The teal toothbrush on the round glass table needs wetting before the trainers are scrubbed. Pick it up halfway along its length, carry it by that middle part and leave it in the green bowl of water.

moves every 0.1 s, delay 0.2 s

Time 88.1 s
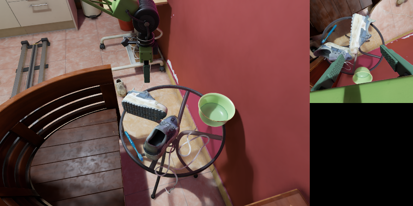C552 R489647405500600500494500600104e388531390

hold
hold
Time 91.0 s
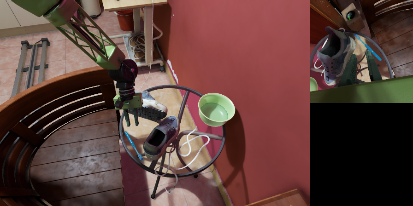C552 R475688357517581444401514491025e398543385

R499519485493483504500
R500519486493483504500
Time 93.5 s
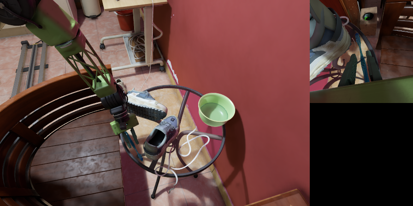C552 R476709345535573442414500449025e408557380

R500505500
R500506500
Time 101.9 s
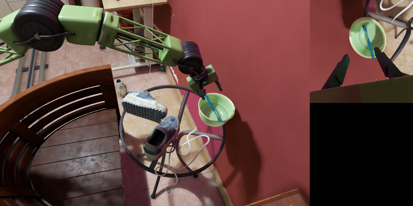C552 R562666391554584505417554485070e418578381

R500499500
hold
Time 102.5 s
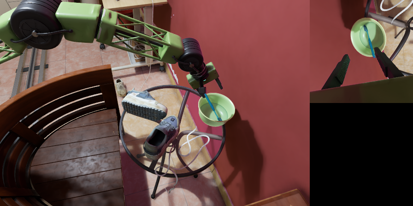C552 R562664391554584505417554484070e418576381

hold
hold
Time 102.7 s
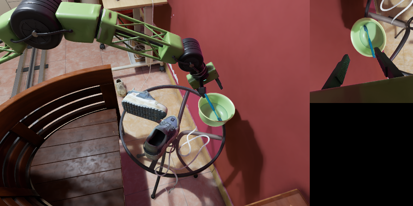C552 R562664391554584505417554484070e418576381

hold
hold
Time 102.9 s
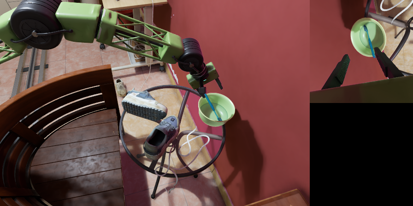C552 R562664391554584505417554484070e418576381

hold
hold
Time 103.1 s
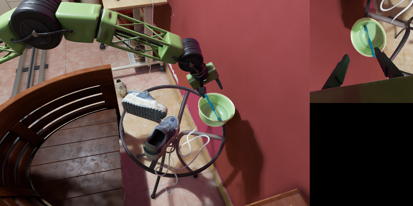C552 R562664391554584505417554484070e418576381

done
